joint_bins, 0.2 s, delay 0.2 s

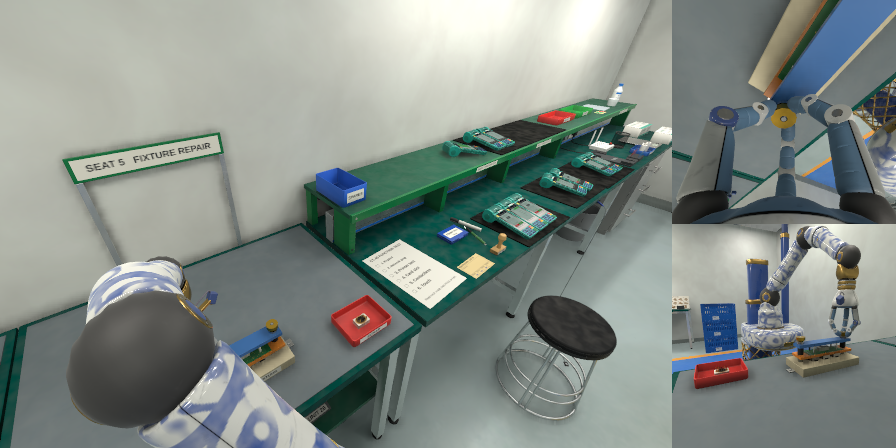R joints -47 33 -44 101 27 57 168, 508 114 108, 1 0 -100, -100 -9 -1, 21, tips 0 -18 145, 17 4 145, -14 14 146. Torso joints 431. Base. Camera 13 99 723, 68 -49 -54, -58 -81 0

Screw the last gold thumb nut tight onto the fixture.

123 131 120 128 133 130 124 41 128 124 130 135 130 131 123 134 131 128 128 128 128
